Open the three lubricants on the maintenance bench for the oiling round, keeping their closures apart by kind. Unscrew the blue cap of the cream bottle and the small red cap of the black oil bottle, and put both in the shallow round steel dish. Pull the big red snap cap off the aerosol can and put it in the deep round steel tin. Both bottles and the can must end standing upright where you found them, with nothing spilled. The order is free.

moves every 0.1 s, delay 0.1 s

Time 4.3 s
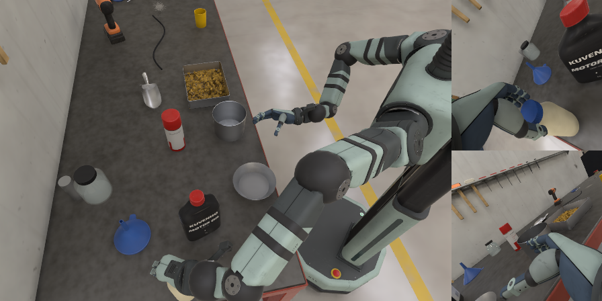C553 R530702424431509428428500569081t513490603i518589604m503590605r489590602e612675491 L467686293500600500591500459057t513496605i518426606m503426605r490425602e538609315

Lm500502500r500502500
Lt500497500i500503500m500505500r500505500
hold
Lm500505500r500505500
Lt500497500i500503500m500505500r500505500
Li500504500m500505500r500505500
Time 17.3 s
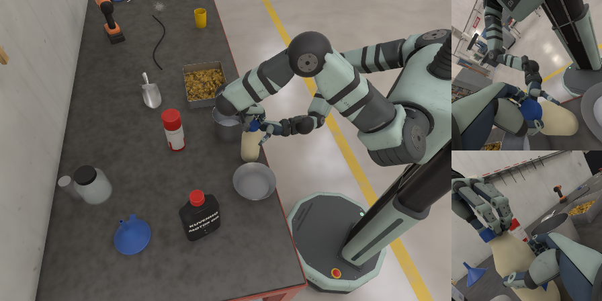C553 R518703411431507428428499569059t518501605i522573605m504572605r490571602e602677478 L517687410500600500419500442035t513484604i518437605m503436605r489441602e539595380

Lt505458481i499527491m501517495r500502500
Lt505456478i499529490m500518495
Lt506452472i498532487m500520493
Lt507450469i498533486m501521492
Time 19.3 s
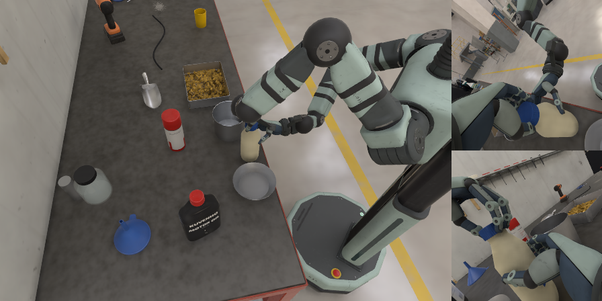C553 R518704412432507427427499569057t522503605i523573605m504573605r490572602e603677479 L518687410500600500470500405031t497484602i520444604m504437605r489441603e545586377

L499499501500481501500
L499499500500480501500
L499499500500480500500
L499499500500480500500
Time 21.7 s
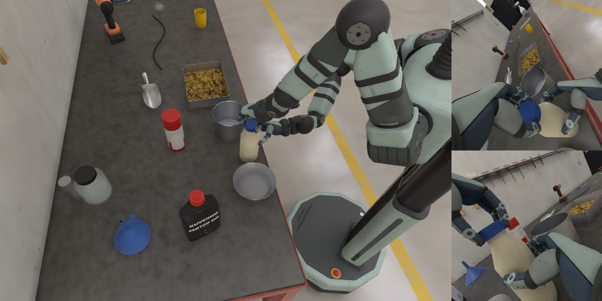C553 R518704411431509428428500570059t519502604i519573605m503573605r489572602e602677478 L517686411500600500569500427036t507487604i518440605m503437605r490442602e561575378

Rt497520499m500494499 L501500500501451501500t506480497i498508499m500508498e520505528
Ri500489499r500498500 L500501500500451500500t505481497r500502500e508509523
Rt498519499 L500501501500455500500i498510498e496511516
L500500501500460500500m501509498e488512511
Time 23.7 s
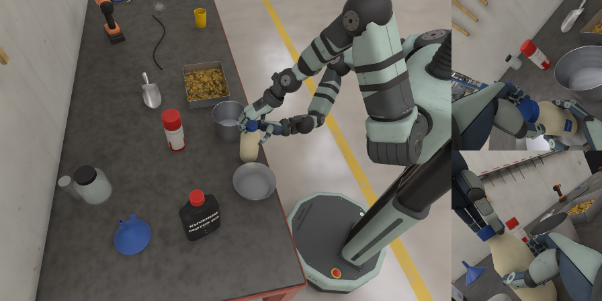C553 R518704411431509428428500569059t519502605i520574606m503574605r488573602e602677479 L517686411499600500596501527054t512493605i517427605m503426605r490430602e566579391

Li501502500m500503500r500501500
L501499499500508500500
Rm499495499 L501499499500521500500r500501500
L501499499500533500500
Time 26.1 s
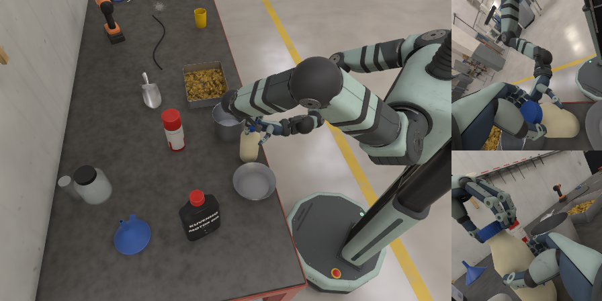C553 R518704411431509428428500569059t519502605i520574606m502574605r488573602e602677478 L517686410500600500441500419054t512494605i518428605m503427605r490427602e537590353

L497498498
Lt500496500i500505500m500505500r500505500
L501499500t500496500i500505500m500505500r500505500
Lt500496500i499500500m500505500r500505500
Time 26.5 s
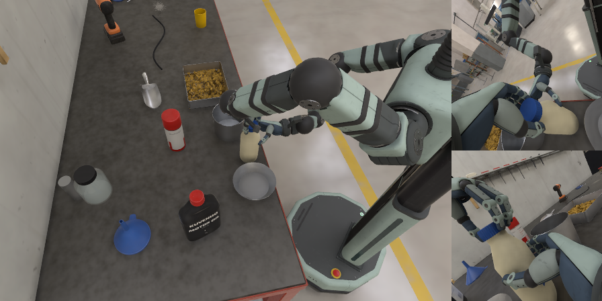C553 R518704411431509428428500569059t519502605i520574606m502574605r488573602e602677478 L516686409500600500441500419045t513490605i518433605m503432605r490432602e537590352

Lt500496500i500499500m500505500r500505500
Lt500496500m501500500r500505500
Lt500498500i500502500m500501500
Lt500492499i500506500m500503499
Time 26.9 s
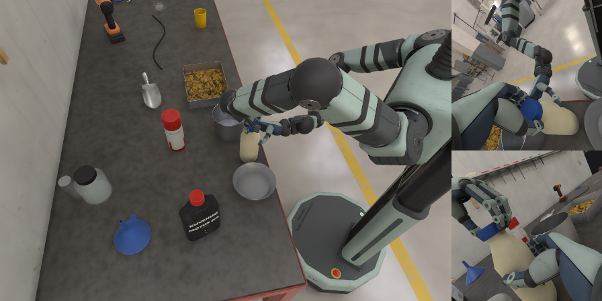C553 R518704411431509428428500569059t519502605i520574606m502574605r488573602e602677478 L516686409500600500441500419040t513486605i518433605m503435605r490439602e537590352

Lt501486497i500509499m500506498
hold
Lt501488498m500506499
Lr500502500
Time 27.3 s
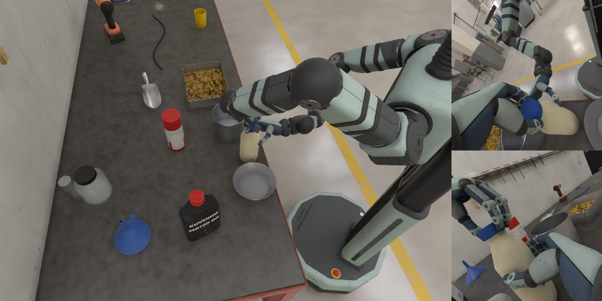C553 R518704411431509428428500569059t519502605i520574606m502574605r488573602e602677478 L516686409500600500441500419037t513485604i518435605m503436605r490441602e537590352

Lt500489498
hold
hold
L502499500
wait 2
L502499501500487500500
L503499501501473500500
L502499501501463501500e508493478
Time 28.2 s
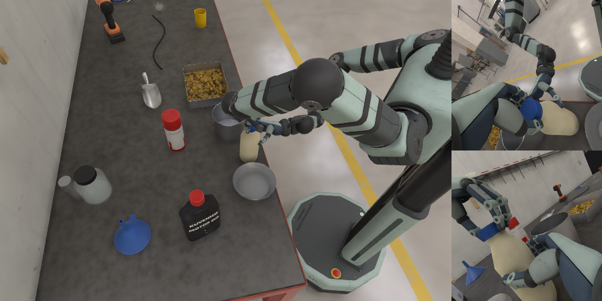C553 R518704411431509428428500569059t519502605i520574606m502574605r488573602e602677478 L516686409500600500452500412037t512485604i518436605m503436605r490442602e537590351

L502499501500458500500
L502499502500455500500
L501499502500454500500
L501499502500454500500t503487498
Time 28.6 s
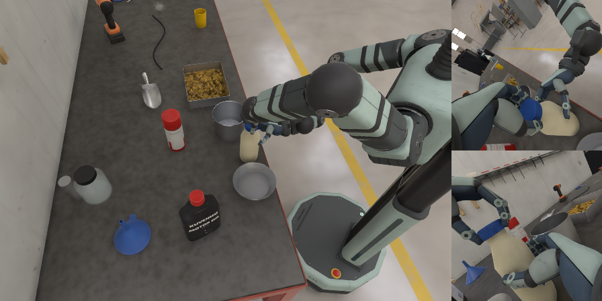C553 R518704411431509428428500569059t519502605i520574606m502574605r488573602e602677479 L516686409500600500519500402037t511486604i518436605m503436605r490442602e543584344

L501499502500453500500t503485498i499507499m501506499
L500499502500454501500t504483497i499508499
L500499502501454501500t503482497i499509499m500507499
L500499502501455500500
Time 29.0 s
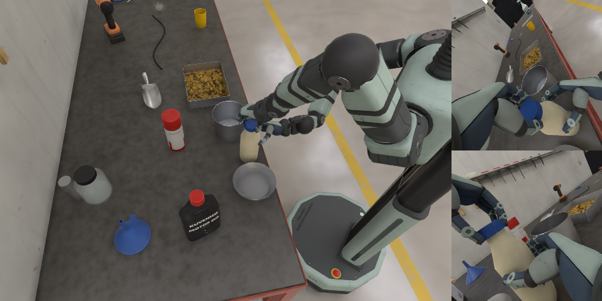C553 R518704411431509428428500569059t519503605i520574606m502574605r488573602e602677479 L516685410500600500570500429036t512485604i518436605m504436605r490442602e548579353

L499500501500455500500m500507498
L499500501500454500500
L499499501500454501500
L499499501500458501500
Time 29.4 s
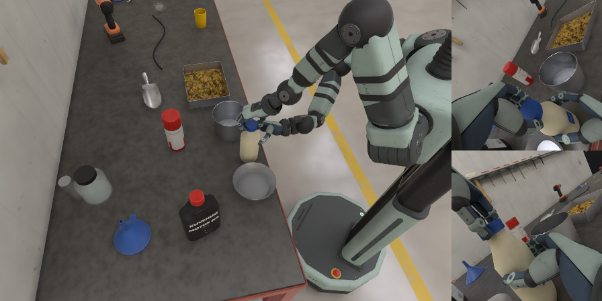C553 R518704411431509428428500569059t520503605i520574606m502574605r488573602e602677478 L516685410500600500600500494036t512486605i518437605m503437605r490442602e563576382

L499499500500465500500
L500497500500478500500
L500496500500491500500
L501496500
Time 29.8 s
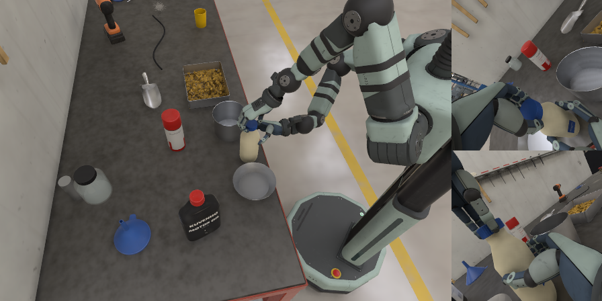C553 R518704411431509428428500569059t520503605i520574606m502574605r488573602e602677478 L515685410499600500596500527036t513485605i518437605m503437605r490442602e566578389

Lt502487498i500506499m500504499
hold
hold
L501491500500501500500t501487498
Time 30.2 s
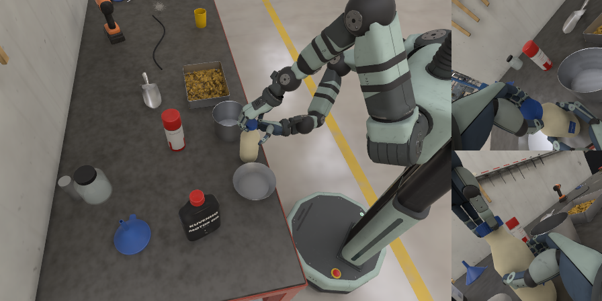C553 R518704411431509428428500569059t520503605i520574606m502574605r488573602e602677478 L515684410500600500596500528037t513486605i518436606m503436605r490442602e566578389

L501483499500503500500
L503480495500510500500
L504483489499519500500
L506492483500525500500
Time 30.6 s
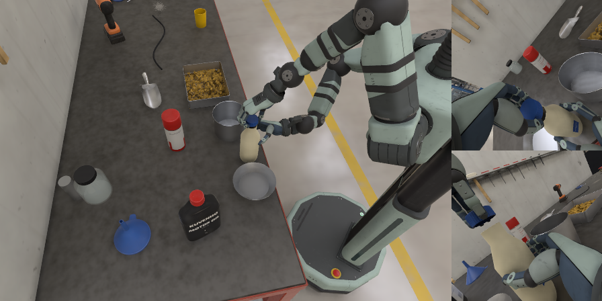C553 R518704411431509428428500569059t520503605i520574606m502574605r488573602e602677478 L516678409500600500598500518037t513485605i518436606m503436605r490442602e569574385

L507500478500528500500e486492457
L508507477500529500500t500486497i499507499m501505499
L507511477500529500500t500484497i499508499m501506499
L507514479500529500500t501482496i500509498
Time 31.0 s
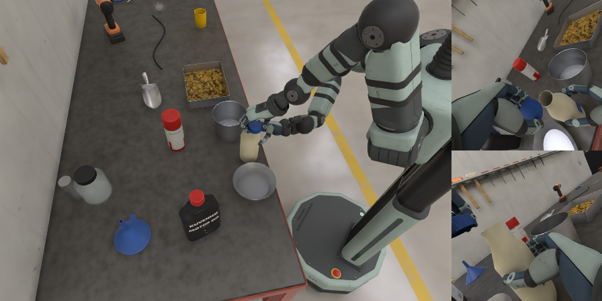C553 R518704411431509428428500569059t520503605i520574606m502574605r488573602e602677478 L518678401500600500597501477036t513485605i518436606m503436605r490442602e565570367

L507516481500529500500i500510498
L507518482499529500500m500507498
L506519483499530500500
L506520484500530500500
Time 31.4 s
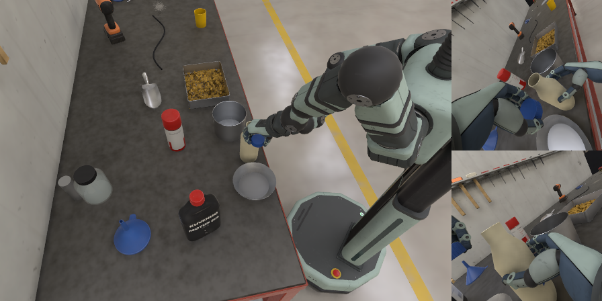C553 R518704411431509428428500569059t520503605i520574606m502574605r488573602e602677478 L521686392500600500580500440036t513485604i518436605m503436606r490442602e553577341

L506522485500530501500
L505522485500530501500
L506522486499530501500e493521482
L506522486500530501500e491507504
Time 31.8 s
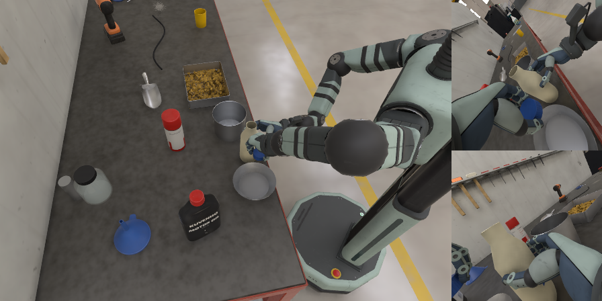C553 R518704411431509428428500569059t520503605i520574606m502574605r488573602e602677479 L523696385500600501543500410036t513485604i518436605m503436605r490442602e546594317

L505522486500529500500e486501517
L505521485499529500500e485507514
L505522485499529501500
L505521486500527501500
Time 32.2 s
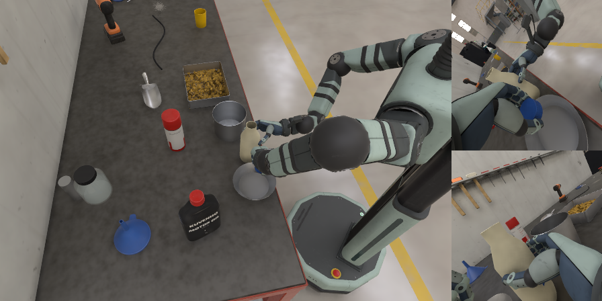C553 R518704411431509428428500569059t520503605i521574606m502574605r488573602e602677478 L525706379500600500502500400036t513485604i518436605m503436605r490442602e541597322

Rt498518499m500495500r499498500 L505520487500524500500
L504519492500517500500
L502518497500509500500
L501511499t500489498i499507499m501505499
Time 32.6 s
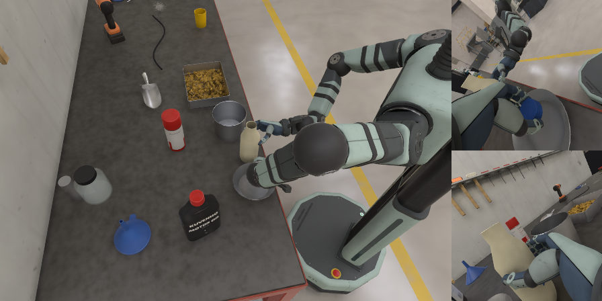C553 R518704411431509428428500569059t520502605i521574606m502574605r487573602e602677479 L526713375500600500477500403036t513485604i518436605m503436605r490442602e537602324

hold
hold
Lt500488498m500505499
L501501500
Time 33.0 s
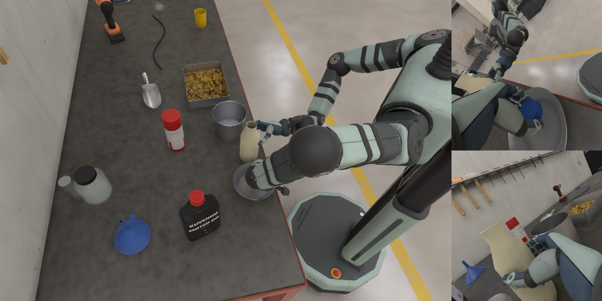C553 R518704411431509428428500569059t520502605i521574606m502574605r487573602e602677479 L526715375500600500476500403037t513485604i517436605m504436605r490442602e535604325

L501507501
L501514502
L501519502
L500521501
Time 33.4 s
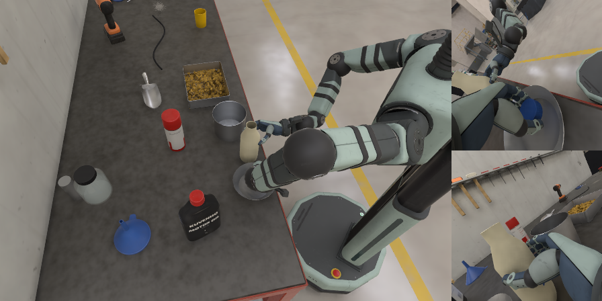C553 R518704411431509428428500569059t520502605i521574606m502574605r487573602e602677478 L526720375500600500476500403037t513485604i517436605m503436605r490442602e533607325

L500517500500500501500
L501512500
L502505501
L502501501
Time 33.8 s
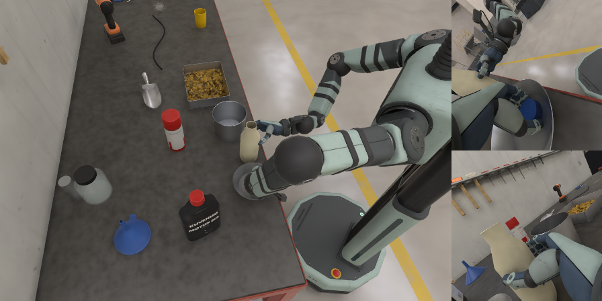C553 R518704411431509428428500570059t519502605i520574606m502574605r487573602e602677479 L526726375500600500476500403037t513486604i517436605m503436605r490442602e530613326

Rt497518499 Lt501486498i500507499m500505499
Lt501484497i500508499m500506499
L501499500t501482496i500509498
hold
Lt501481496i500510498m501507498r500501500
